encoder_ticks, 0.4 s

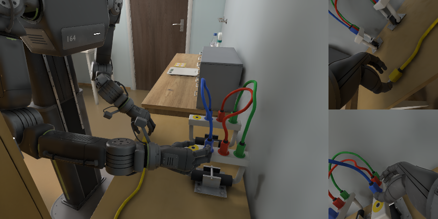R joints 6 18 -12 87 89 -22 5, 572 -131 921, 35 90 -25, 94 -34 10, 33, tips 13 16 104, 20 62 105, 5 62 106, -8 34 55, -18 33 50. L joints -16 -3 -45 108 -51 -79 53, 324 7 806, 4 15 -99, -97 -22 -7, 32, tips 13 -17 104, 20 -62 105, 5 -61 105, -9 -34 56, -18 -33 50. Torso joints 801. Base. Camera 639 -521 1246, -34 80 -49, 92 40 0
2118,2258,1915,3041,3063,1793,2104,33,13,16,104,20,62,105,5,62,106,-8,34,55,-18,33,50,1866,2011,1533,3272,1465,1144,2652,32,13,-17,104,20,-62,105,5,-61,105,-9,-34,56,-18,-33,50,801,0,0,2048

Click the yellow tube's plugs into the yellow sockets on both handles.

2002,2278,1900,3209,2802,1850,2140,33,13,16,104,20,62,105,5,62,106,-8,34,56,-17,33,51,1909,1971,1550,3166,1486,1130,2712,29,13,-19,104,20,-59,105,6,-59,105,-9,-34,56,-17,-33,49,801,0,0,2048
